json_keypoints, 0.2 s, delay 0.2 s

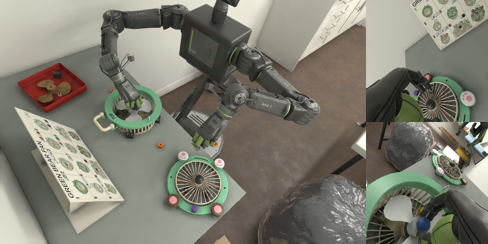R 471 -66 100, -2 -1 -100, -9 100 -1, 26, tips 15 26 124, 24 67 125, 6 67 125, -10 40 66, -21 39 59. L 440 315 199, 0 0 -100, -100 0 0, 57, tips 15 -11 124, 24 -82 125, 6 -83 125, -10 -40 66, -21 -40 59. Base. Camera 921 536 962, -50 -35 -79, -68 72 12
{"right": {"points": [472.9, -65.1, 219.5, 473.0, -89.1, 99.7, 468.8, -43.3, 99.3], "thumb": [15.4, 26.4, 124.3], "index": [24.0, 67.5, 125.3], "middle": [6.1, 67.4, 125.3], "ring": [-9.9, 40.4, 65.9], "little": [-21.4, 38.9, 59.4]}, "left": {"points": [439.9, 315.7, 318.6, 401.8, 315.4, 198.5, 478.7, 315.3, 198.7], "thumb": [15.2, -10.6, 124.4], "index": [24.1, -82.3, 125.2], "middle": [6.0, -82.6, 124.9], "ring": [-9.8, -40.1, 66.1], "little": [-21.1, -39.5, 59.0]}, "base": [0.0, 0.0, 0.000]}

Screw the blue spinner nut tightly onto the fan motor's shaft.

{"right": {"points": [472.7, -63.9, 219.6, 473.7, -78.9, 99.7, 467.8, -51.8, 99.5], "thumb": [15.5, 30.3, 123.6], "index": [23.2, 63.0, 124.5], "middle": [6.1, 63.1, 124.7], "ring": [-9.9, 40.4, 66.1], "little": [-21.2, 38.9, 59.4]}, "left": {"points": [439.9, 316.5, 317.7, 401.8, 316.1, 197.6, 478.6, 315.9, 197.8], "thumb": [15.3, -10.4, 124.4], "index": [24.1, -83.1, 125.2], "middle": [6.0, -83.3, 124.8], "ring": [-9.9, -40.0, 65.9], "little": [-20.9, -39.5, 59.1]}, "base": [0.0, -0.1, 0.000]}
